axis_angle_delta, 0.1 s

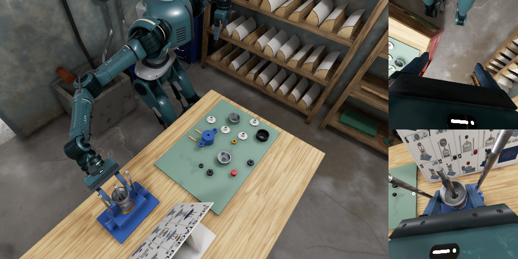R 258 -804 152, 72 -19 -67, -25 -97 0, 58. L 271 97 273, 0 0 -100, 0 100 0, 110. Base. Camera 599 -1000 937, -23 56 -79, 91 41 2

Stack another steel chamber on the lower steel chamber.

right position: 0.0 0.0 -1.2; gripper: 4.8
left position: 0.0 0.0 0.0
